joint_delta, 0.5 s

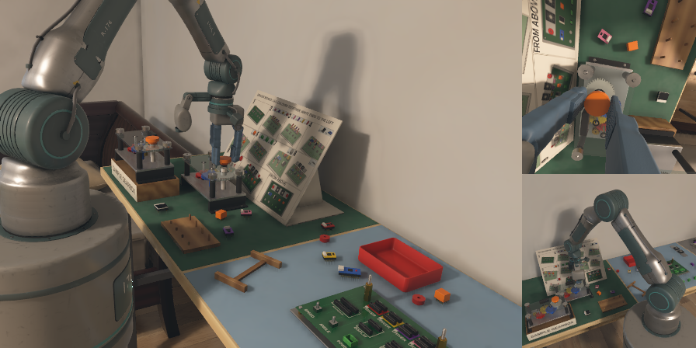R joints -54 36 104 2 42 -55, 346 437 924, -3 -1 -100, -95 -30 4, 36. Torso joints 199. Base. Camera 326 -850 1363, 10 93 -35, 99 -9 5

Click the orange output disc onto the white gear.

R502512499505494495493 B500500500
